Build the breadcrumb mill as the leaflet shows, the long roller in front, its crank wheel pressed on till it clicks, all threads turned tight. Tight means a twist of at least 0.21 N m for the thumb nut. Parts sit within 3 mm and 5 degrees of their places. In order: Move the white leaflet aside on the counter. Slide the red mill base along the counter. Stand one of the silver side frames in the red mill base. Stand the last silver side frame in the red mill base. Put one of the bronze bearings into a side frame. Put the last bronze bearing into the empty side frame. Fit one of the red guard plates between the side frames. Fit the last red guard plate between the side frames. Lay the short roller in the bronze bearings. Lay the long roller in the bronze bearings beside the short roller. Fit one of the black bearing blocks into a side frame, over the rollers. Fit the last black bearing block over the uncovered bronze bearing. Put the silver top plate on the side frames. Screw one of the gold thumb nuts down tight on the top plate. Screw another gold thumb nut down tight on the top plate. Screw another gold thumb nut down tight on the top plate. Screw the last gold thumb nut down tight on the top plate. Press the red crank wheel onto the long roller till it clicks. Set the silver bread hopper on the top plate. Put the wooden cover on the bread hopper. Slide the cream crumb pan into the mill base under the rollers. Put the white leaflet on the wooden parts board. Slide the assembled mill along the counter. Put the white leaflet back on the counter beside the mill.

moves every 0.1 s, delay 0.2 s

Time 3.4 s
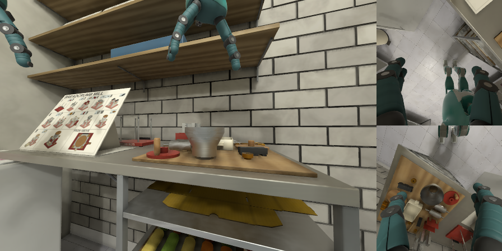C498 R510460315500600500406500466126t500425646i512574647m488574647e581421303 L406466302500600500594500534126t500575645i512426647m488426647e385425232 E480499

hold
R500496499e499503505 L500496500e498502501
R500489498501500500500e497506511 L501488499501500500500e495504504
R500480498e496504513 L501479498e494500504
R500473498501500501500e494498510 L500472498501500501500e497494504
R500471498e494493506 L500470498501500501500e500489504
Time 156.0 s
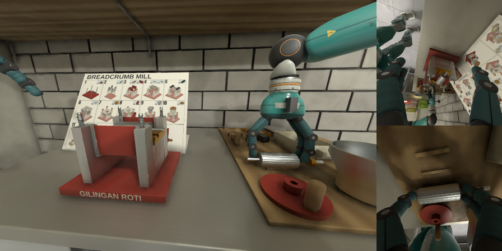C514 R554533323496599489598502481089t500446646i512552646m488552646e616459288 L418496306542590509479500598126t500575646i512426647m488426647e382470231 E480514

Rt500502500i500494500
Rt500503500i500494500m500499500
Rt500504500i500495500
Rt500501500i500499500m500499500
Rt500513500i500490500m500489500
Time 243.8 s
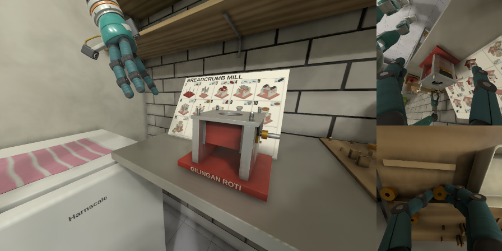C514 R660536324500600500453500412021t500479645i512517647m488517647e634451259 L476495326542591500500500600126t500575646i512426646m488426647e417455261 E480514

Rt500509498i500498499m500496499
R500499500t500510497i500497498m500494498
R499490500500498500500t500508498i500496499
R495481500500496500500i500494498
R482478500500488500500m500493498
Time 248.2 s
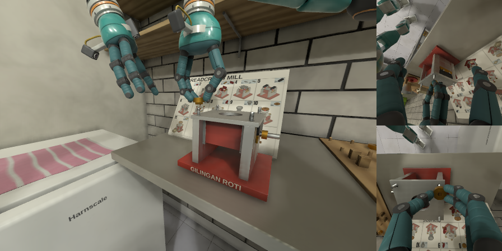C514 R506498324499600500416499554017t500482645i512516646m488516646e576458307 L476495326543591500500500600126t500575646i512426646m488426647e417455261 E480514

R500503499
R500502500
R499503500
R500504500
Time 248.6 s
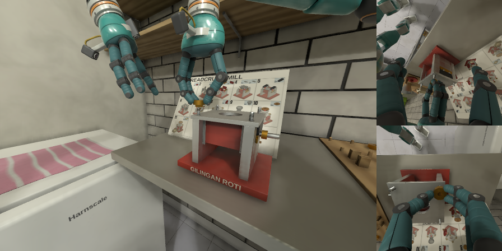C514 R506499323496600501416496555017t500482645i512516646m488516646e578459307 L476495326542591500500500600126t500575646i512426646m488426647e417455261 E480514

R500504500
R500504500
R500505499
R500505499
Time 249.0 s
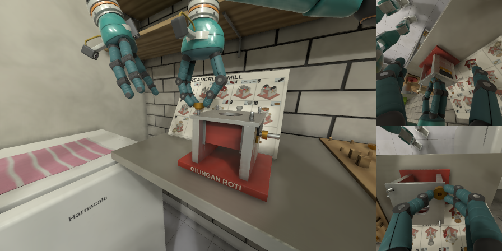C514 R506501323496600501416496555017t500482645i512516646m488516646e579460307 L476495326542591500500500600126t500575646i512426646m488426647e417455261 E480514

R500505500
R500504500
hold
hold
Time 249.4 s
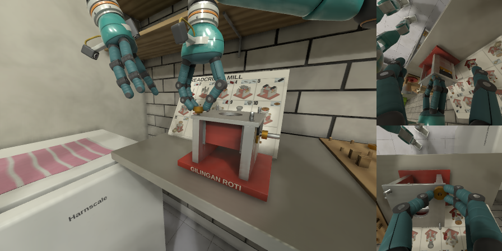C514 R506503323496600501416496555017t500482645i512517646m488517646e579461307 L476495326542591500500500600126t500575646i512426646m488426647e417455261 E480514

R500501500499524500500t500511496i500492498
R500501500499548501500t500512495i500491497m500490497
R500501500499558500500
R500501500499559500500
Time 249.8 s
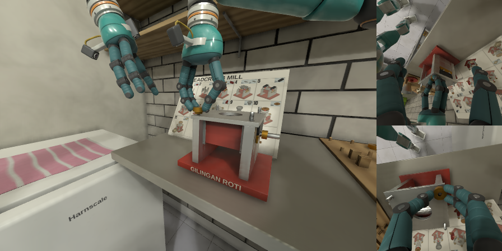C514 R505503323495600501440496580017t500482645i512516646m488517646e579460307 L476495326542591500500500600126t500575646i512426646m488426647e417455261 E480514

R500501500498559500500e501493499
R500500500499559501500
R501500500499558500500
R501501500498558500500
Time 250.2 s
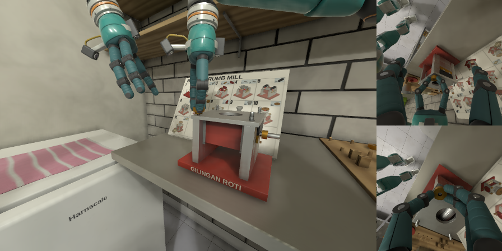C514 R505503323495600501521500598017t500482645i512516646m488516646e579458307 L476496326543591500500500600126t500575646i512426646m488426647e417455261 E480514

R501501500498559500500
R501500500499559500500
R501500500499559500500
R501501500499558501500
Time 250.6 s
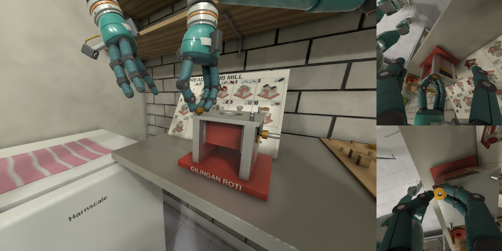C514 R505503323496600501593503538017t500482645i512516646m488516646e579456307 L476495326543591500500500600126t500575646i512426646m488426647e417455261 E480514

R501500500499558501500e502492498
R501500500498559500500
R501500500498559500500
R501500500499559500500
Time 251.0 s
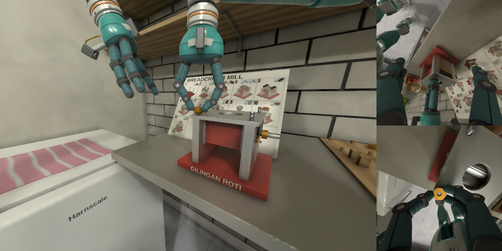C514 R505503324496600501589504454017t500481645i512515646m488515646e579453306 L476495326543591500500500600126t500575646i512426646m488426647e417455261 E480514

R501500500499558500500
R502500500499558501500
R502500500499559501500e502492497
R502500500499559500500
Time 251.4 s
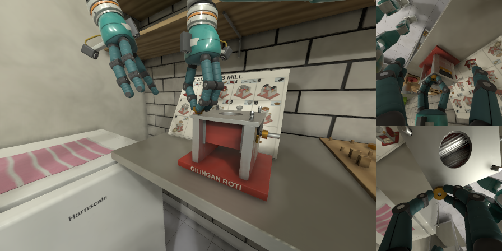C514 R505503324495600501534503406017t500481645i512515646m488516646e580452306 L476495326543591500500500600126t500575646i512426646m488426647e417454261 E480514

R502500500498559500500
R502500500498559500500
R502500500499559500500
R502500500499558500500
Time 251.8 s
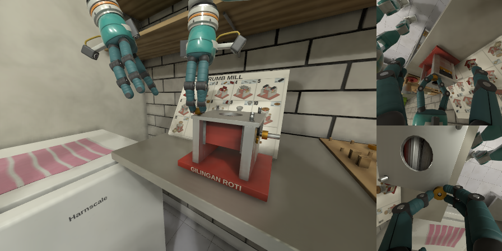C514 R505503324495600501450498413017t500482645i512515646m488516646e580449305 L476496326543591500500500600126t500575646i512426646m488426647e417455261 E480514

R502500499499558500500e501491497
R502500499499555500500
R502500500499535500500
R501500500499513500500
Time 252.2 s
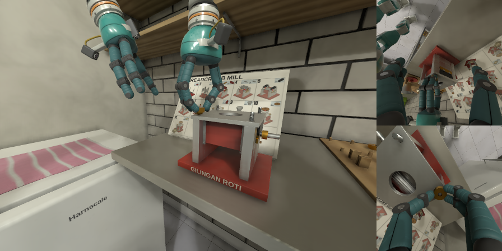C514 R506503323496600501402496480017t500482645i512516646m488517647e580446304 L476496326543591500500500600126t500575646i512426646m488426647e417455261 E480514

R501500500500502500500
hold
Rt500509497i500493498m500492497
R501500500500498500500t500503499i500498499m500497499
R501499500500495500500t500499500i500501500m500501500
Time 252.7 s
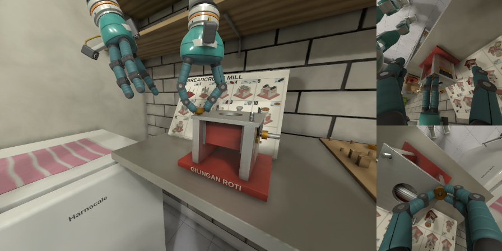C514 R506503323495600501400495491017t500483645i512516646m488517647e580446304 L476496326543591500500500600126t500575646i512426646m488426647e417455261 E480514

R501498500500489500500t500498500i500502500m500502500
R501498500500481500500t500496500i500503500m500503500
R500498500501465499500t500496500i500503500m500504500
R500499499502450499500t500495500i500505499m500506499
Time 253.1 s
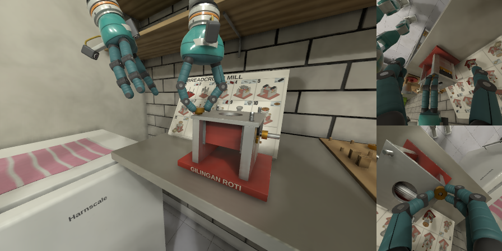C514 R506503324495600501402496480021t500481645i512519647m488519647e580446304 L476496326543591500500500600126t500575646i512426646m488426647e417455261 E480514

R499500499501442500500t500496500i500504500
R499501500501441500500m500502500
R500500501501441500500e499503501
R500500500501441499500
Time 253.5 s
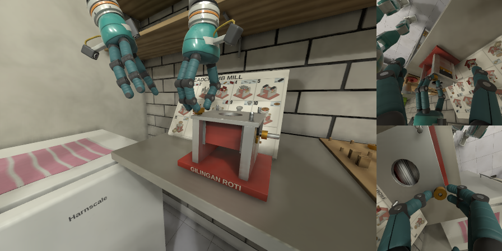C514 R506503323496600501449499414032t500475645i512524646m488525646e580449305 L476495326542591500500500600126t500575646i512426646m488426647e417455261 E480514

R500500500501441500500
R499501500501442500500
R500500500501441500500
R500500500501441500500
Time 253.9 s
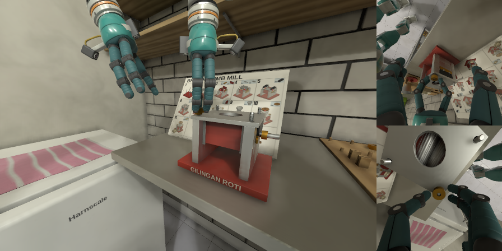C514 R506503324496600501523502403032t500475645i512524647m488525647e580452305 L476496326543591500500500600126t500575646i512426646m488426647e417455261 E480514

R500500500501441500500
R499500500502442499500e499503501
R499500500502441499500
R500500499501441500500
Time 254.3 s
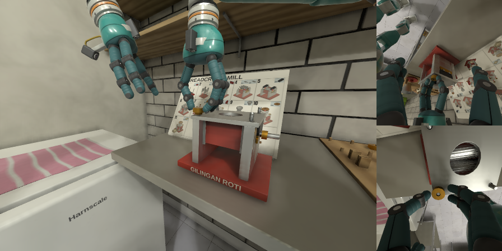C514 R506503324496600501593504464032t500475645i512524647m488525647e579454306 L476496326542591500500500600126t500575646i512426646m488426647e417455261 E480514

R500500500500441500500
R500501500501441499500
R499500500501442500500
R500500500501442500500e500502501
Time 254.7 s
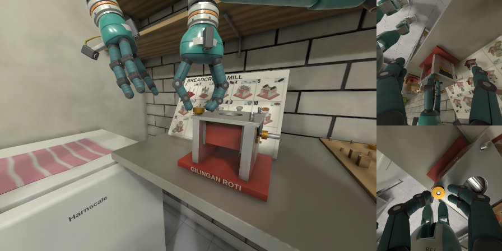C514 R505503324496600501592503539032t500475645i512524647m488525647e579456307 L476496326542591500500500600126t500575646i512426646m488426647e417455261 E480514

R500500500501441499500
R500500500501441499500
R500500500500441500500
R500500500500441500500
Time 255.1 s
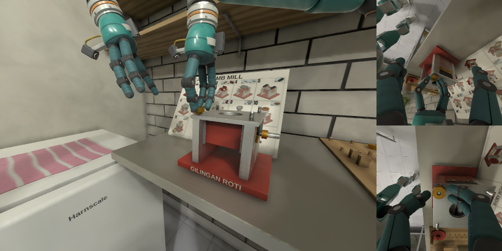C514 R505503323497600501530500595032t500475645i512524647m488525647e579458307 L476495326542591500500500600126t500575646i512426646m488426647e417454261 E480514

R500501500501441499500
R499500500501441499500e498502500
R499501500500441500500
R500501500500445500500
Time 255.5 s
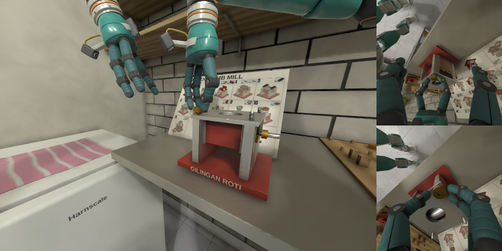C514 R505503323497600501438497578032t500475645i512524647m488525647e578460308 L476495326542591500500500600126t500575646i512426646m488426647e417455261 E480514

R501503500500465499500
R500500500
hold
hold
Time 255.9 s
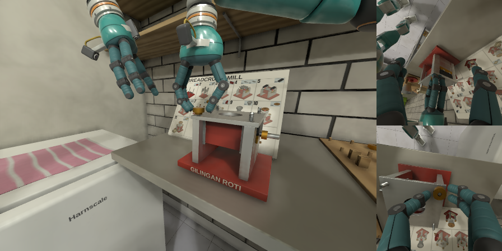C514 R505504323497600501407497537032t500475645i512524647m488525647e578462308 L476496326542591500500500600126t500575646i512426646m488426647e417455261 E480514

R500501500500502501500t500503500i500496500m500495500
R500502500500503501500t500504500i500495500
R500501500500503500500t500504500m500494500
R500500500500503500500t500504500i500495500m500494500
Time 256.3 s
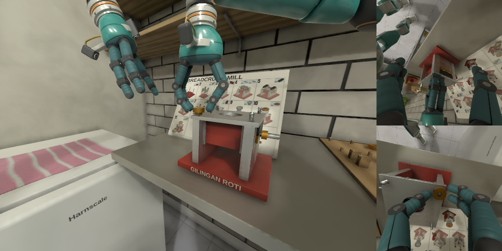C514 R505504323496600501408496539028t500477645i512522647m488522647e578462308 L476496326542591500500500600126t500575646i512426646m488426647e417455261 E480514

R500500500500504500500t500504500i500495500m500494500
R500500500500504500500t500499500i500495500m500494500
R500500500500503500500i500495500m500499499
R500501500500505500500t500501500i500499500m500497499
